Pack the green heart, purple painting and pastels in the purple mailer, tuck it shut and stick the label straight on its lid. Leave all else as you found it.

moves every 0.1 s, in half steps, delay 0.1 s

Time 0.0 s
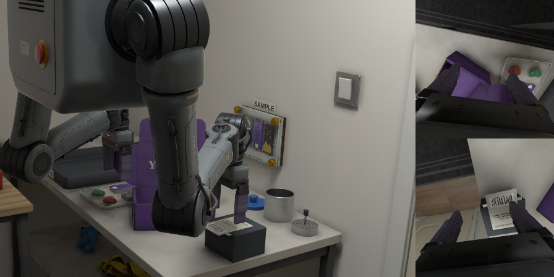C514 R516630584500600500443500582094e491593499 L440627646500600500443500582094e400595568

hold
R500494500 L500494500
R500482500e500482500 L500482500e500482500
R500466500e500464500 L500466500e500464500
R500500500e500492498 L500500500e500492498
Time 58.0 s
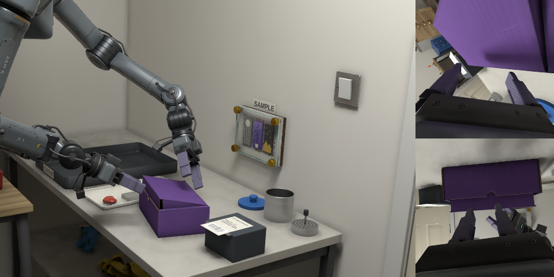C514 R459633635583547529461512591033e377570552 L494633657523569432537559572090e416550728

R520496450476482480500e533494445 L475480488524526496500
R524498452473482482500 L473492484526528498460
R528498454473482482500 L471498484526528498460
R530500454476482480500 L471502486526528496461
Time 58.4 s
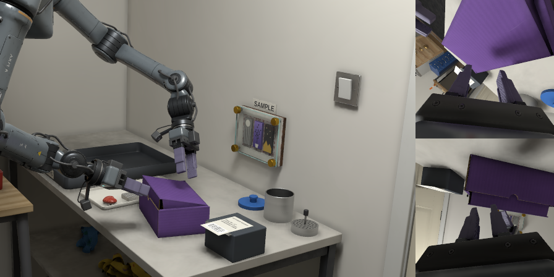C514 R464632624585541532452535580025e383569540 L489628654512581442553544573044e421545731

R530502456476482480500 L471502488526528496500
R534504457475482482500 L473498486526528498500
R536504459475482482500 L473500486526528498500
R534504459475482482500 L473500486526528496500
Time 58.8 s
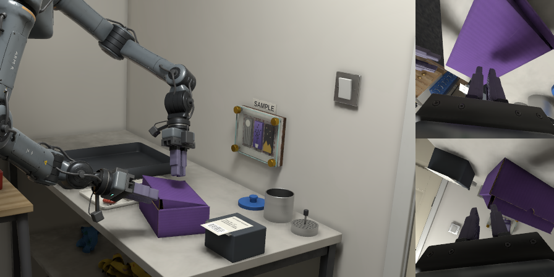C514 R471632615586535537449556565025e390567531 L483628651504590458569528567012e427541728

R534504459475484482500 L473500488526526496500
R535506461473484482500 L473498488526526498500
R537506463474482480500 L475498488526528498500
R537506463476482480500 L475498488526528496500
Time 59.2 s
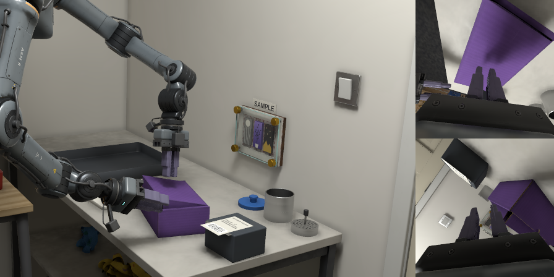C514 R478633606585531542451575545025e398564524 L477628649500597476582514555012e433538722

R537508463475482482500 L473498488526528496500
R537510465475482482500 L473498488526528498500
R541508467475482482500 L479496488524524498500e534478451
R541510469473482482500 L487498493516514497500e527478468
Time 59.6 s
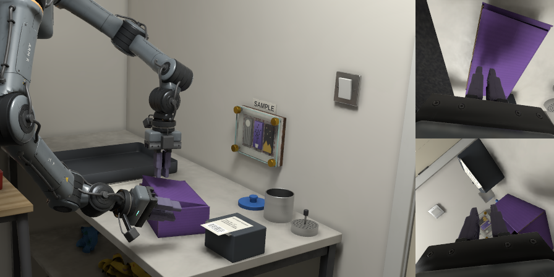C514 R487635598583527548458588523025e406561519 L471628646500600495592502538012e439536713

R543512469473482482500
R543512471475482482500
R543512471475482482500
R542514473475484482500
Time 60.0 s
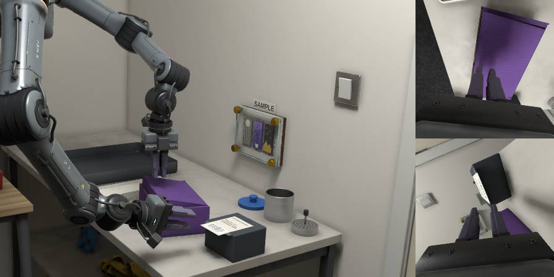C514 R496637591580526554469595500025e414559516 L470627645501600500594499535012e442533708

R538514477477484484500
R523508486487490491500
hold
hold
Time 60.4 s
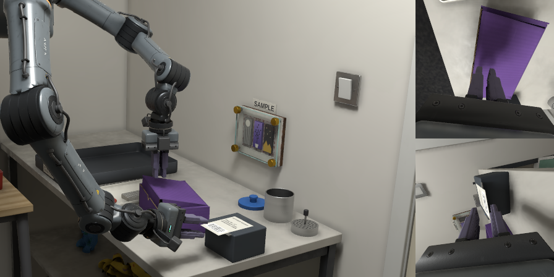C514 R503640587577526558479597484025e420558516 L470627645501600500594499535012e442533708

R500500502
hold
hold
R513504511 L500522500500502502500
R526510522 L502542500
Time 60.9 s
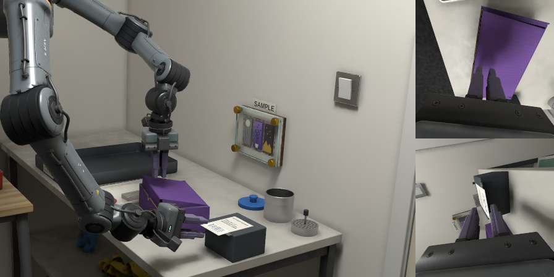C514 R502640587577526558479597485025e420558516 L470627645500600500594500535012e442533708

R534510525 L502548502
R530510523500500500475 L500546502
R519506512 L500538500
R506500504 L502530500500500498500
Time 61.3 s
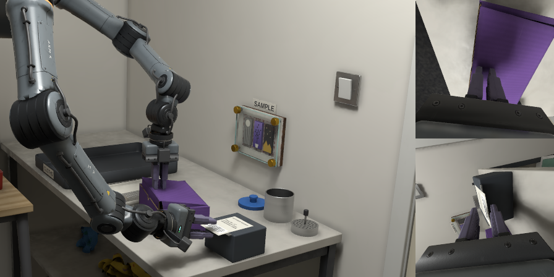C514 R509642592577526558479597485025e423561522 L470637645499600500594501534013e441537706

R500496498 L500524500
R498496498 L500520500
R498500498 L500512500
hold
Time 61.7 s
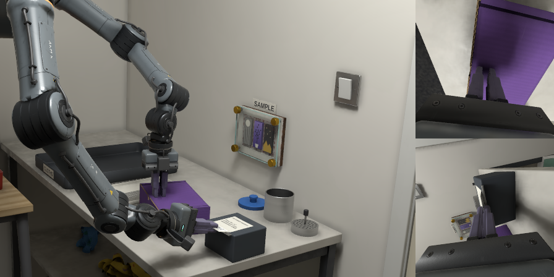C514 R510641592577526558479597485000e423561522 L470642646500600500594500534012e440540704

hold
R502474502 L509482507
R506448504 L525456518
R509438507e515466461 L551446532
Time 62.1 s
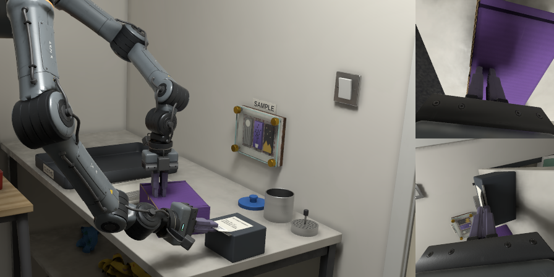C514 R510639593577526558479597485000e424560520 L471641646500600500594500534012e440539705

R509438507 L568454546
R509438507 L578456553
R501442506 L574458550
R493452509500500500500 L564462545
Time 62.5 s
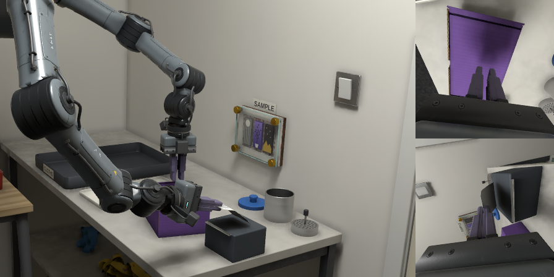C514 R512626594578526558479597485000e426553512 L485630655500600500594500534012e444531708

R482466521500504502500 L553470537
R466482545498508504500 L530484521
R452492570498510506500 L507496507
R445498582498512506500
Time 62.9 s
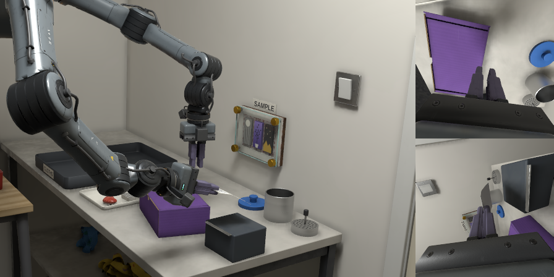C514 R508618599579528555477596484000e425551510 L496624662500600500594500534012e446526708

R445500582496514506500
R447500582496514506500
R445502582498514506500 L500500500
R445502584498514506500
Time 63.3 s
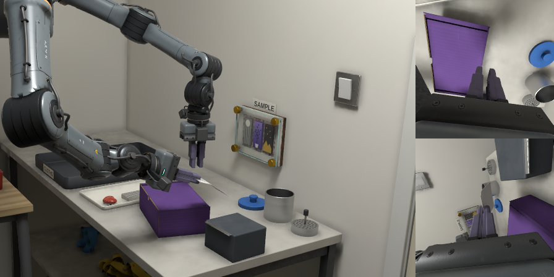C514 R496617617582533546471594484000e418561521 L496624663500600500594500534012e446526708

R445500584495512508500e467544584
R445500582495512508500
R449500578498514506500
R452502572498512506500
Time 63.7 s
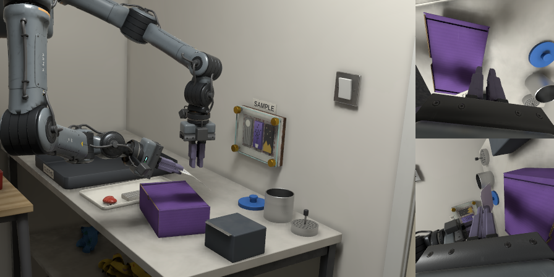C514 R485618635584539537465592485000e410571539 L496624663500600500594500534012e446526708

R461500557498508506500
R479500530498506504500
R493500509
R500500500
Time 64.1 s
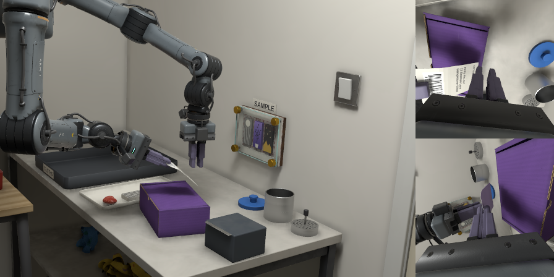C514 R476618648585543530460590486000e403575555 L496624663500600500594500534012e446526708

hold
hold
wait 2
L502500502
hold
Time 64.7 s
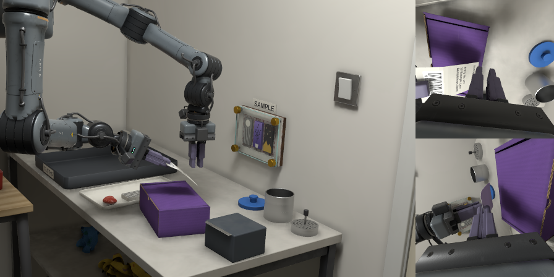C514 R476618648585543530460590486000e403575555 L496624663500600500594500534012e446526708

hold
hold
R502524498 L493512485
R502548498 L486526471
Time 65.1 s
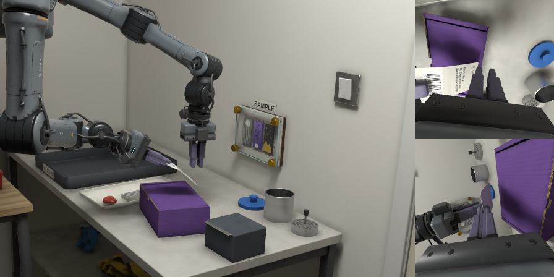C514 R476618648585543530460590486000e403575555 L496624663500600500594500534012e446526708

R494550498 L479540460500502500500
R486542497 L479544458
R482538495500500500500 L483548468
R482536495 L486546481e496518474
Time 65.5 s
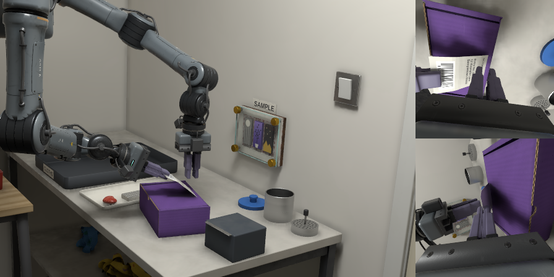C514 R475628647585542530460591486000e403576557 L492631655500600500594500533012e446531702

R484536497 L491536493
R488534495500500500513 L496526498
R494522496 L498520500
L500516500
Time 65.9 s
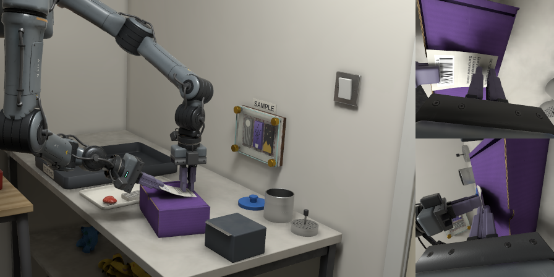C514 R472635646586542530460591486000e401576559 L490640653500600500594500533012e445534698

R500500500 L500510500
R496500500 L500506500
R477496490
R456490476 L498502500
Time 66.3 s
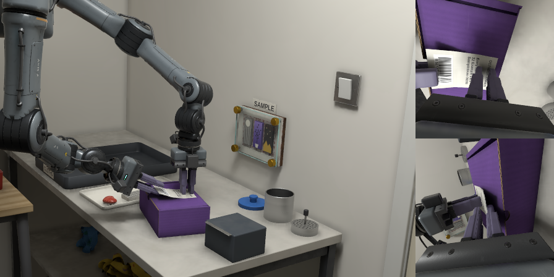C514 R472637646586542530460591486013e400576559 L490641653500600500594500533013e444535697

R446480451e478492448 L492484497
R454470430e484486426 L479466492
R479474414e495480413 L457472482
R504482408e507474412 L438492477
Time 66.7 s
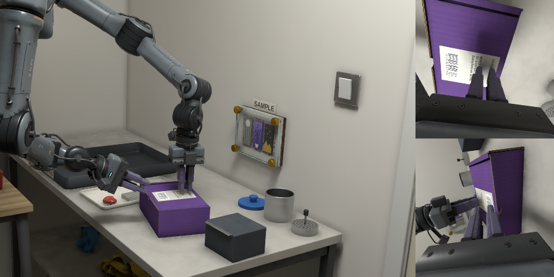C514 R461632636585543530460591486013e396574548 L488638652500600500594500533012e444534700

R515488413e514474423 L446512479
R516492431 L467524489
R511494461 L486528497
L496522500
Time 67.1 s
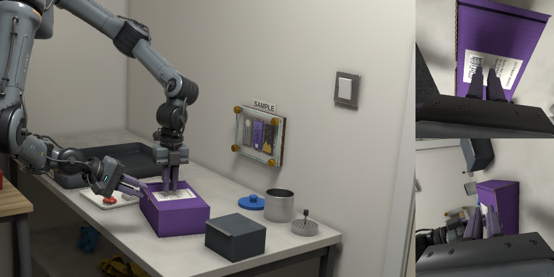C514 R463629618585543530460590486013e398568531 L477639648500600500594500533012e442537704

L500512502
hold
hold
R500500500500500500540 L500484502
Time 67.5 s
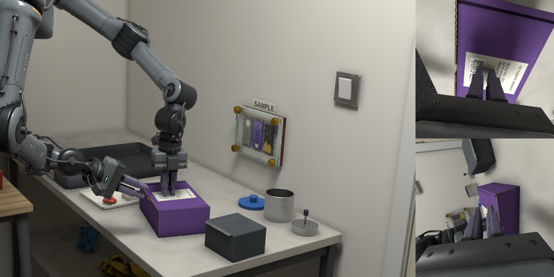C514 R463629616585542530460591486013e398568530 L477642648500600500594500533012e441538703

R500500500500500500540 L498464504500500500540
R500500500500500500540 L497448512500500500540
R500500500500500500540 L494442522500500500540
R500500500500500500540 L489440531500500500540
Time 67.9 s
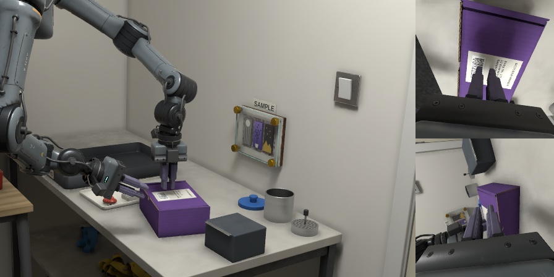C514 R463629616585542530460591486015e398568530 L476635649500600500594500533016e442536707

R500500502500500500540 L487446533500500502540e504460545
R500500502500500500540 L490456529500500502540e511452535
R502500500500500500540 L492466523500500500535e506466527
L495482514
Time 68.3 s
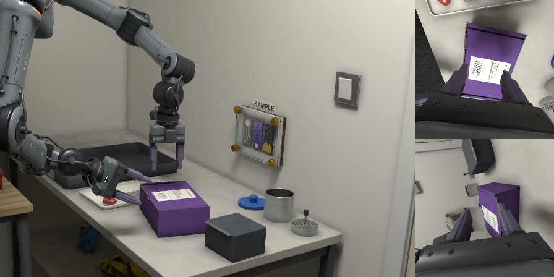C514 R463629617585542530460591486053e398567530 L474623656500600500594500533074e443527716

hold
hold
hold
hold
